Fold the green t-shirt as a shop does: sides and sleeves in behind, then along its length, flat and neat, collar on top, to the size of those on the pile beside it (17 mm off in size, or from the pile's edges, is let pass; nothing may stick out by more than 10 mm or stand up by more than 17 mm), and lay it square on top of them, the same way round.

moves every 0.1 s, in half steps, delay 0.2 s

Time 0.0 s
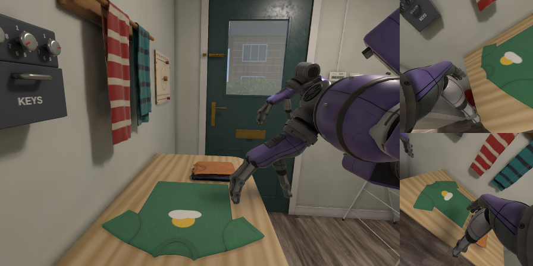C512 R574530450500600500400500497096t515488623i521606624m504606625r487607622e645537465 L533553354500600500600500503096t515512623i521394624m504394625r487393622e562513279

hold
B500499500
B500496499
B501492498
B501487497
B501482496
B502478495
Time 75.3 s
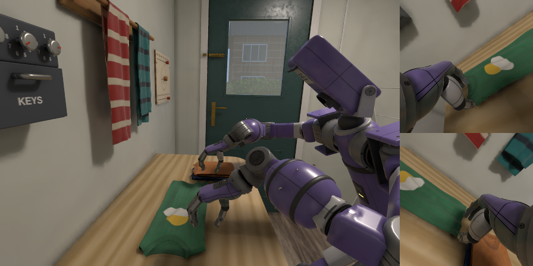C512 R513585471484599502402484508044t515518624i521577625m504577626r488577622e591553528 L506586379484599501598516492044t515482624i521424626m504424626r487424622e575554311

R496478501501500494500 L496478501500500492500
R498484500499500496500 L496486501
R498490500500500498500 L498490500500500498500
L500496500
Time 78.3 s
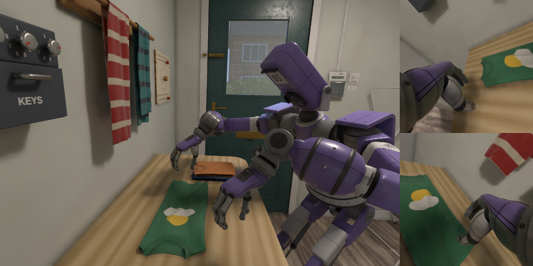C512 R485579456492600497408491462052t515513624i521580625m504580626r488580622e527550540 L521579370492600497592509538051t515486624i521420626m504420626r487420622e611550342

B501493509
hold
hold
hold
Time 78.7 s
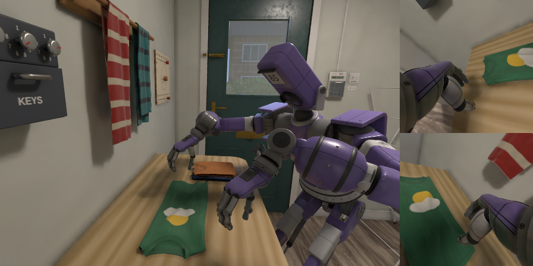C512 R483579454492600496410491457052t515513624i521580625m504580626r488580622e521550539 L523579370492600496590509543051t515486624i521420626m504420626r487420622e614550346

hold
hold
R499500497500498500500 L499500504500498500500
R497500497501496498500 L497500508500496500500
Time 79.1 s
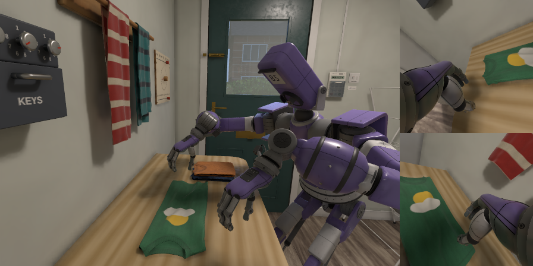C512 R483579454492600496410491457052t515513624i521580625m504580626r488580622e521550539 L524579370492600496590509543051t515486624i521420626m504420626r487420622e614550346

R496500492501492498500 L496500513500494500500
R493500489498488499500 L493500521502492501500
R492500485498482499500 L492500529503490499500
R490502484499480497500 L491502535503486499500
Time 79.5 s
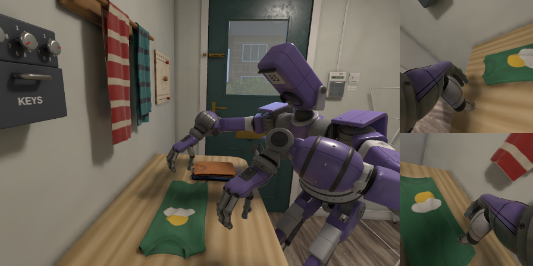C512 R483579452493600496412492453052t515513624i521580625m504580626r488580622e521550539 L523579372492600496589509546051t515486624i521420626m504420626r487420622e613550346

R487502481499476497500 L487502538502484501500
R484504478499474497500 L486504544502482501500
R485504474498472499500 L484504549502480501500
R485506474499468497500 L482506553504478501500
